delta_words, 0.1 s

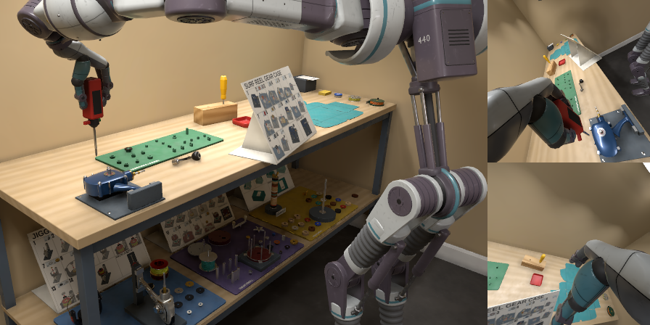R 166 17 1769, 0 100 0, -43 0 90, 119, tips 21 -14 152, 30 130 154, 6 130 155. L -397 313 1211, -1 100 -2, -48 -2 -88, 36, tips 16 -29 153, 30 -83 154, 7 -87 154. Base. Camera 584, 1 37 93, 100 -3 0

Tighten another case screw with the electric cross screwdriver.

R right 0t500500500 L right 15 down 6 away 19 cw 8 close 16t508466490i499521493m500513495 B500500500
